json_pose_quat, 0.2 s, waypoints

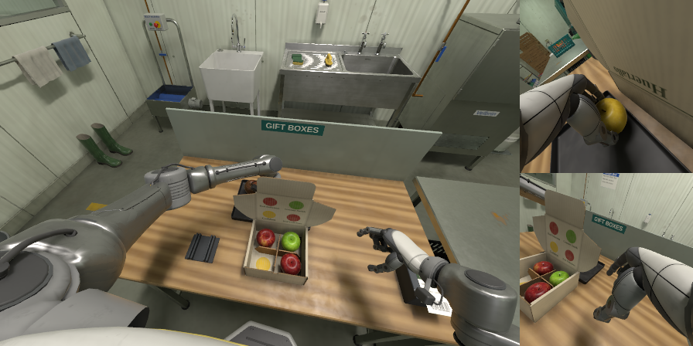R 428 -223 207, 12 41 -91, 92 29 25, 50, tips 11 5 134, 16 97 135, 7 47 80, -11 43 71. L 593 20 59, -13 -8 -99, 17 98 -10, 43, tips 12 -11 134, 17 -92 135, 7 -47 75, -11 -44 67. Camera 133 17 779, 66 17 -73, 24 -97 0
{"right": {"position": [0.428, -0.223, 0.207], "rotation": [0.071, -0.560, -0.799, -0.205], "gripper": 0.050, "thumb": [0.011, 0.005, 0.134], "index": [0.016, 0.097, 0.135], "middle": [0.007, 0.047, 0.080], "ring": [-0.011, 0.043, 0.071]}, "left": {"position": [0.593, 0.020, 0.059], "rotation": [0.064, -0.090, -0.993, 0.044], "gripper": 0.043, "thumb": [0.012, -0.011, 0.134], "index": [0.017, -0.092, 0.135], "middle": [0.007, -0.047, 0.075], "ring": [-0.011, -0.044, 0.067]}}

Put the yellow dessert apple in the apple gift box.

{"right": {"position": [0.440, -0.227, 0.211], "rotation": [0.087, -0.593, -0.767, -0.229], "thumb": [0.011, 0.006, 0.134], "ring": [-0.011, 0.043, 0.072]}, "left": {"position": [0.592, 0.028, 0.085], "rotation": [0.062, -0.083, -0.994, 0.030], "gripper": 0.028, "thumb": [0.012, -0.024, 0.133], "index": [0.017, -0.080, 0.135], "middle": [0.007, -0.047, 0.072], "ring": [-0.011, -0.044, 0.064]}}
